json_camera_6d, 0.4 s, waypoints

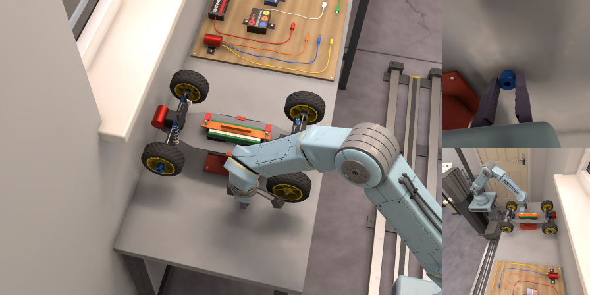R 59 147 1431, 2 55 83, -24 81 -53, 24. Base. Camera 1301, -2 -55 -83
{"arm": {"position": [0.059, 0.147, 1.431], "rotation": [0.970, 0.195, -0.147, -0.244, 0.810, -0.533], "gripper": 0.024}, "base": [0.000, 0.000, 0.000]}

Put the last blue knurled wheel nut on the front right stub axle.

{"arm": {"position": [0.066, 0.149, 1.393], "rotation": [0.995, -0.090, -0.046, 0.068, 0.931, -0.358], "gripper": 0.016}, "base": [0.000, 0.000, 0.001]}
